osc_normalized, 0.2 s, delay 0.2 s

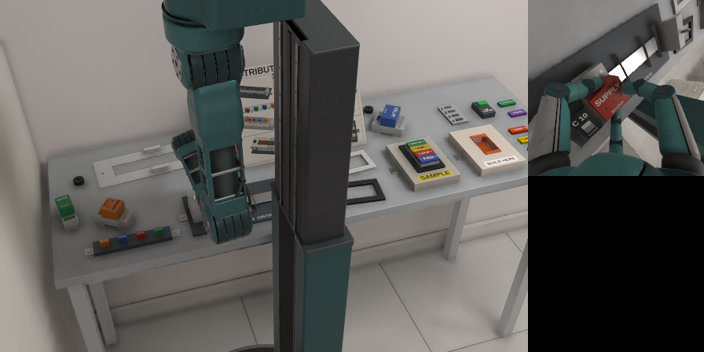R -8 -279 68, -59 0 -81, -41 86 30, 40, tips 0 -32 152, 16 9 148, -30 17 152. Base. Camera 269 960 1159, -22 -74 -64, -95 30 -2

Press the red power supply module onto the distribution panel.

[0.000, 0.000, 0.000, 0.000, 0.000, 0.000, 0.37, 0.000, -0.017, -0.003, 0.018, 0.009, -0.004, -0.005, 0.009, -0.003, 0.000, 0.000, 0.000]
